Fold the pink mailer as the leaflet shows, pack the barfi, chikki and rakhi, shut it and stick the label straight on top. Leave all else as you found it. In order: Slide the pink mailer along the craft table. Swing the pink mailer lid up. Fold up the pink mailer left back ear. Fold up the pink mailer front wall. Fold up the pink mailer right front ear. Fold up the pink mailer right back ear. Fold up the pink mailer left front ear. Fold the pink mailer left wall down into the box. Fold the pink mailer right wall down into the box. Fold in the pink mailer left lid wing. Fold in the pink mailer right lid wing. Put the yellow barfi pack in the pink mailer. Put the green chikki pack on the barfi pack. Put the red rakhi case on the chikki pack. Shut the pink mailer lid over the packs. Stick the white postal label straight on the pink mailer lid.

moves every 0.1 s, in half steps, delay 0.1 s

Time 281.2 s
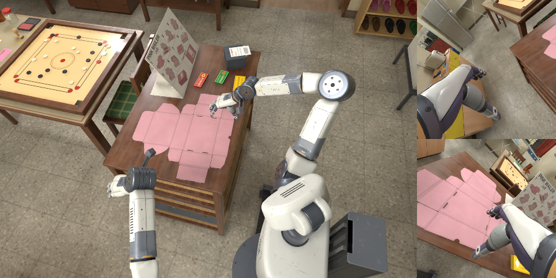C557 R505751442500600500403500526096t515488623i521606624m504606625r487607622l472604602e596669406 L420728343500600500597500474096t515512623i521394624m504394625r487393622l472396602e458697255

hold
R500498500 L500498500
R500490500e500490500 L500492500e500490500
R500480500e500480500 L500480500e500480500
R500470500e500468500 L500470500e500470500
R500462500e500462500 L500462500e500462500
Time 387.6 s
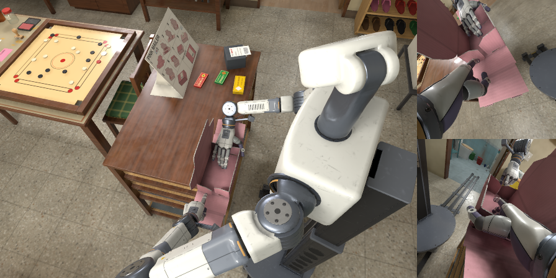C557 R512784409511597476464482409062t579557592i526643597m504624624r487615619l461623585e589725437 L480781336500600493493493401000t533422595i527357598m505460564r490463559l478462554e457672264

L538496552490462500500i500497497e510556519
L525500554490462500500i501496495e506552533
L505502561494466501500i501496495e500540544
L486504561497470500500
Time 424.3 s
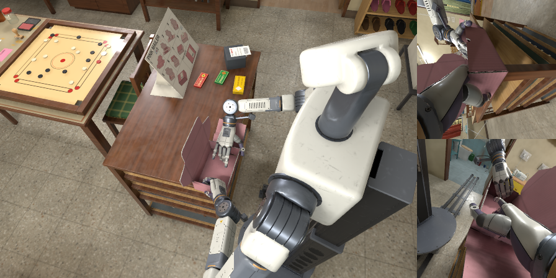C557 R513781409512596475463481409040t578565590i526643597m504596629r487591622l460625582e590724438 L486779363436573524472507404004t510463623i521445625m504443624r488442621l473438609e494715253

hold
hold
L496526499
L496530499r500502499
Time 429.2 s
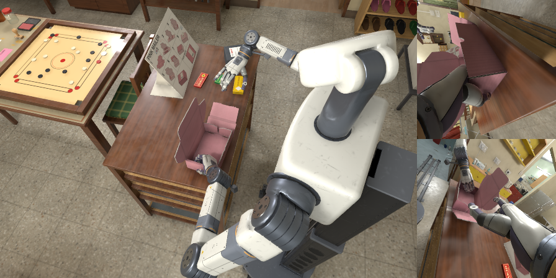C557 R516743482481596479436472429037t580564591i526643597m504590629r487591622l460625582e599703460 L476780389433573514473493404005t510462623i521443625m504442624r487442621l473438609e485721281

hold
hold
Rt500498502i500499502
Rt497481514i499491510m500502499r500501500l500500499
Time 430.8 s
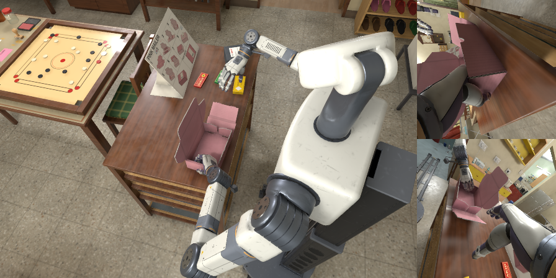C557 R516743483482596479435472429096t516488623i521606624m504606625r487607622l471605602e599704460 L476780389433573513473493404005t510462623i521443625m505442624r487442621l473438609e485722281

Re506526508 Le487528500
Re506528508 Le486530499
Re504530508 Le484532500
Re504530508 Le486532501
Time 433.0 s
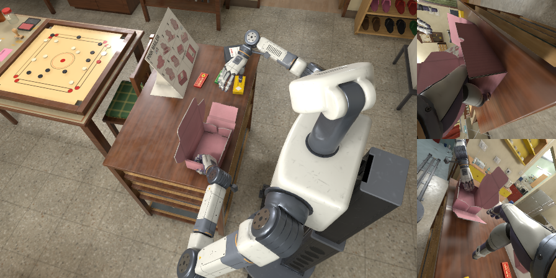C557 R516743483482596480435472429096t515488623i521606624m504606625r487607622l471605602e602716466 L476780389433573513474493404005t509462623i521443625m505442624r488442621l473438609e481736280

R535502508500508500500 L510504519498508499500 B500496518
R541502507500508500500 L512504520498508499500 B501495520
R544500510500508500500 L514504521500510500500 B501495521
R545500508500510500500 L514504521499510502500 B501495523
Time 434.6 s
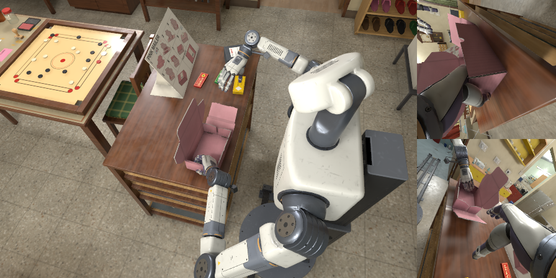C557 R516743482481596479436472429096t515488623i521606624m504606625r487607622l471605602e604717469 L476780388433573512474493404005t509462623i521444625m505442624r488442621l473438609e494735278

R526502506500506500500 L507504514498506499500 B499497514
R522500505 L505504512497504500500 B499497511
R517500504501504498500 L505504509499504502500 B500498509
R512500504 L504504508 B500499507
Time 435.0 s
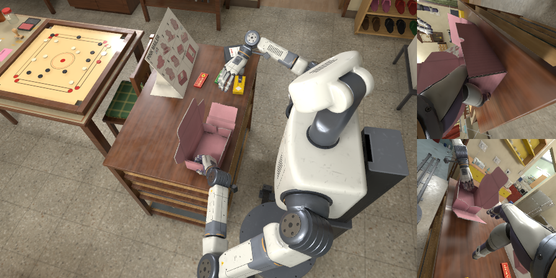C557 R516743482481596480436472428096t515488623i521606624m504606625r487607622l471605602e603718468 L476780388433573512474493404005t509462623i521443624m504442624r488442621l473438609e497735278

R506502502498502499500 L502504504498502499500 B500499504
R503500500
hold
hold
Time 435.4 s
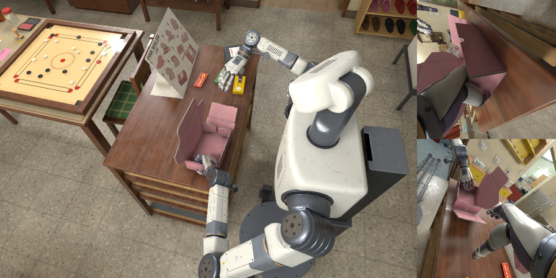C557 R516743482481596479436472429096t515488623i521606624m504606625r487607622l471605602e603719468 L476780388433573512474493404005t509462623i521443624m504442624r488442621l473438609e497735278

L500504500500500500500
hold
hold
hold
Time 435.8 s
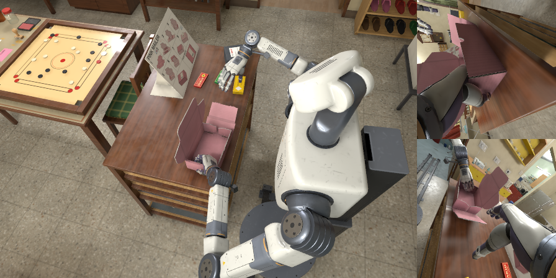C557 R516743482481596479436472429096t515488623i521606624m504606625r487607622l471605602e603719468 L476780389433573513474493404005t509462623i521443624m504442624r488442621l473438609e498735278

L500502500500500500500
L500506500
L500508500
L500510500
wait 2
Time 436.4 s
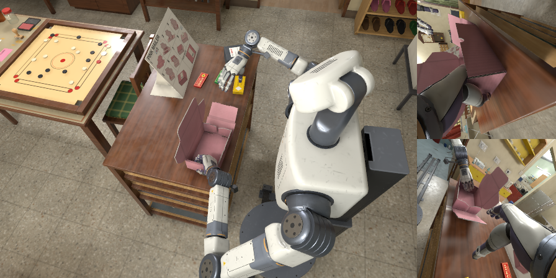C557 R516743482481596479436472429096t515488623i521606624m504606625r487607622l471605602e603719468 L476780389433573513474494404005t509463623i521444624m504442624r488443621l473438609e498735278

L498510499
Lt504481493i499508498r500504498
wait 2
R499534504496492502500t500510501i500495501m500490500r500489500l501492504
R501568508493484505500
R503588513492478506500i500495501m500495500
R503586513492478506500i500500499m500497500l500501500 L497512500
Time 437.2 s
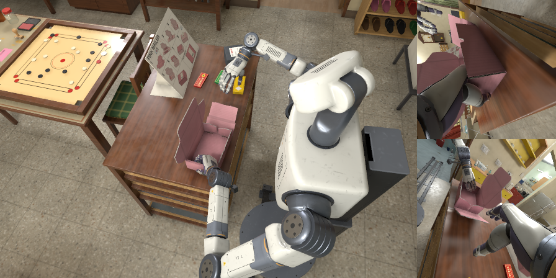C557 R516752483481595475441469425086t515497624i521598627m504597625r487597622l472598606e600721468 L476780389433573513474494404005t509463623i520444625m504443624r487443621l473438609e498735278

R501586511492478506500l500500501
R501582508493480505500i500504498m500498500 L498510499
R499554507496486502500i500504498
R499522504i500504498
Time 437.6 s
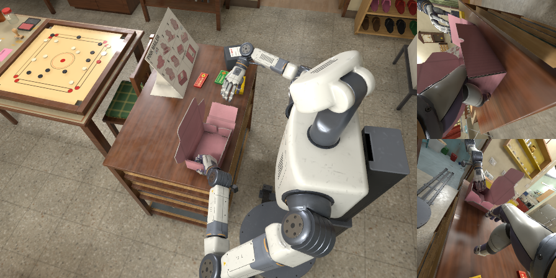C557 R517768485481593467454462420083t515498624i521595627m504596625r487597622l472596606e592724469 L476780389433573513474494404005t509463623i520444625m504443624r487443621l473438609e498735278

Rt500502501i500508498
Rt500507501i500506499m500498500
Rt500500501i500503498m501500500
Rt500498500m500501500
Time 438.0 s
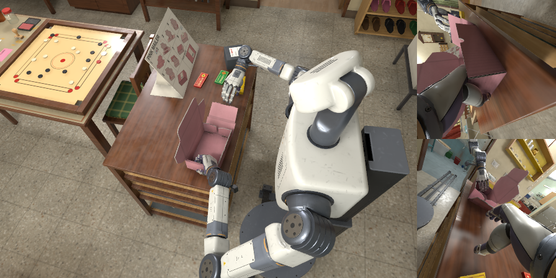C557 R517769485482593467455462419082t515501625i521600626m504595625r487597622l473596607e591724469 L476780389433573513474494404005t509463623i520444625m504443624r487443621l473438609e498735278

Ri500497500m500501500
R497502503t500501500i500501500m500499500
Rt500507501i500498501m500498500
Rt500511501i500496501m500497500
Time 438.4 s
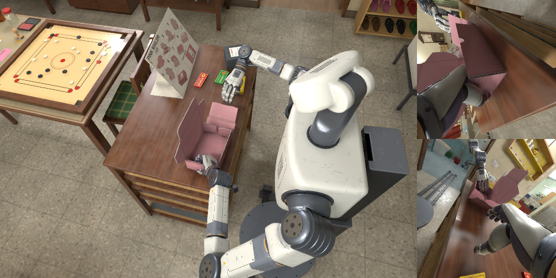C557 R517769485482593467455462419084t515499625i521599626m504595625r487597622l473596607e591724469 L476780389433573513474494404005t509463623i520444625m504443624r487443621l473438609e498735278

R497500500t500511501
Rt500507500
Rt500490499i500501499m500503500
R493506486496498502500t500501499i500493499m500488500r500489500l500489502
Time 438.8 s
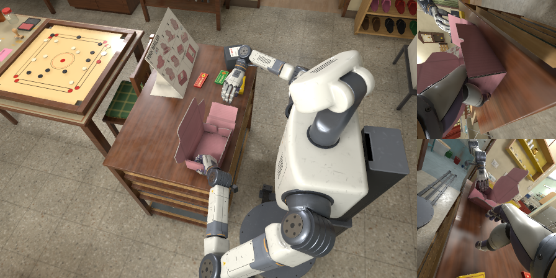C557 R517769485482593467455462419069t515510626i521595627m504593625r487597622l473596607e591724469 L476780389433573513474494404005t509463623i520444625m504443624r487443621l473438609e498735278

R482516462491494505500t500504499i500492499m500488500
R473518442486492507500t500506499i500491500r500489500e490524484
R469506436484492507500t500507499i500489500m500495500r500491500l500494500
R471488440481492508500t500502500i500496500m500496500r500495500
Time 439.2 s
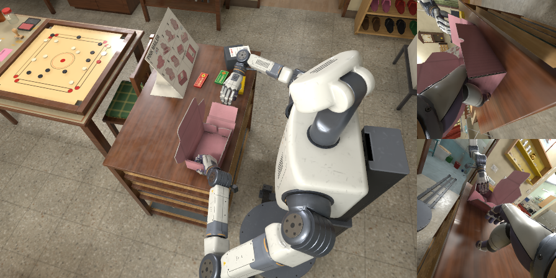C557 R513771477480590460460456420058t515511625i521586626m504582625r487585622l473584609e589728466 L476780389433573513474494404005t509463623i520444625m504443624r487443621l473438609e498735278

R475468446478492511500t500503500i500496500r500495500
R475458446478492511500t500501500m500499500
R476458441478492511500t500507499i500495499m500498499
R472464436484492507500t500513498i500492499m500496499
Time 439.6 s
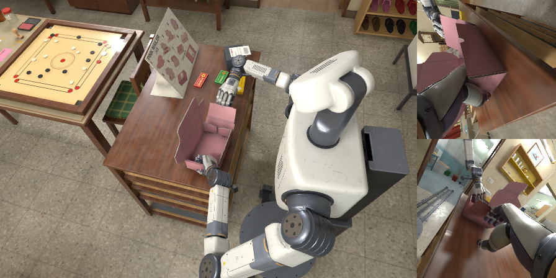C557 R509766467477583449466444424051t515514625i521581626m504579626r487579622l473581609e588731464 L476780389433573513474494404005t509463623i520444625m504443624r487443621l473438609e498735278

R470470432493492502500t501516498i500491499m500496499
R470472432501492498500t500496501i500502501m500502501
R472476433504492498500
R475478439504494498500t499489501i500505500m500505501e497502497
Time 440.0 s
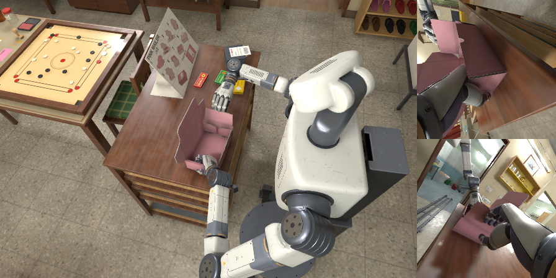C557 R503758451479579443472439426038t516523624i521575625m504576625r487579622l473581609e586735460 L476780389433573513474494404005t509463623i520444625m504443624r487443621l473438609e498735278

R479482444504496498500m500504501
R482492452504500498500m500503500
R481504456
R483516460503500500500m499503500
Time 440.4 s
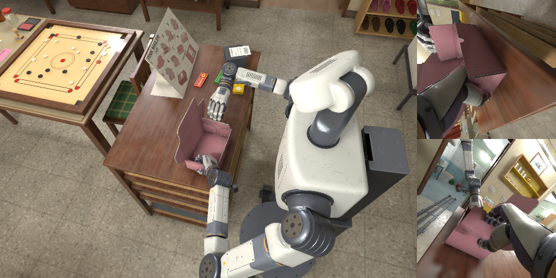C557 R499755441481581445473442423047t515515624i521577625m504578625r487579622l473581609e586735459 L476780389433573513474494404005t509463623i520444625m504443624r487443621l473438609e498735278

R485526465
R490532474i501502500
R496534486503500500500i501502501
R500530497507502498500i500501500
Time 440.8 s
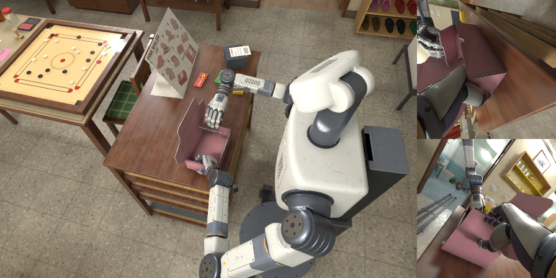C557 R497760434481582446474443422048t515516624i521578625m503579625r487579622l473581609e585738457 L476780389433573513474494404005t509463623i520444625m504443624r487443621l473438609e498735278

R498534499513504500500
R494532495520506504500i500499500m501498500
R489520491528510510500t501503500i500498500m501499500r500496500l500496500
R486510491535512513500t501509500i500496500m501498500
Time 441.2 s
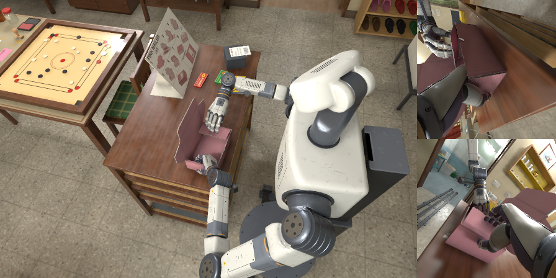C557 R497765434478587456472451417052t515514624i521579625m504581626r487579622l473581609e588738456 L476780389433573513474494404005t509463623i520444625m504443624r487443621l473438609e498735278

R486508491537512515500
R485510493536510516500
R485512493537510518500t499509499
R485514493538508520500 Lt504479492m499502499r501502499
